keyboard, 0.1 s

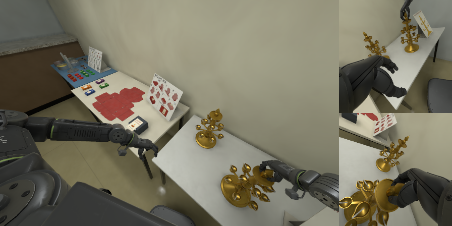R 419 539 152, 0 100 -2, -7 2 100, 20, tips 11 22 104, 20 55 105, 5 55 105, -9 36 47, -18 35 43. L -102 559 239, 13 94 -32, -93 0 -37, 50, tips 13 -8 105, 20 -70 105, 5 -71 105, -8 -34 55, -18 -33 50. Base. Camera 1582, 0 72 70, 100 0 0

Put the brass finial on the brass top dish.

R> e11 x15
